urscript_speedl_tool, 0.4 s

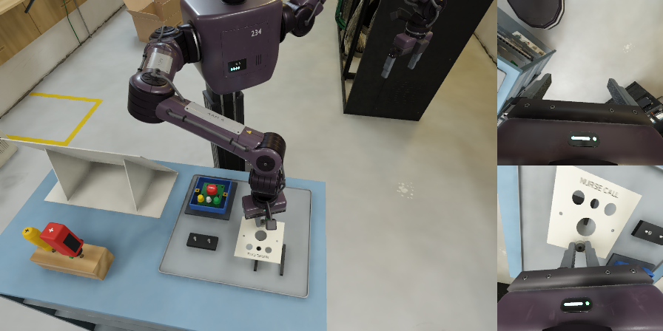R 37 738 389, 0 100 -1, -98 0 -22, 18. L 505 530 850, 0 100 0, 89 0 45, 110. Base. Camera 822, 0 78 63, 100 1 0

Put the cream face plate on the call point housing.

speedl(in_tool([-0.203, 0.113, -0.023, 0.00, 0.00, 0.00]), a=5) # right
rq_move(255) # right
speedl(in_tool([0.000, 0.000, 0.000, 0.00, 0.00, 0.00]), a=5) # left
rq_move(0) # left
set_base([0.000, 0.000, 0.000])
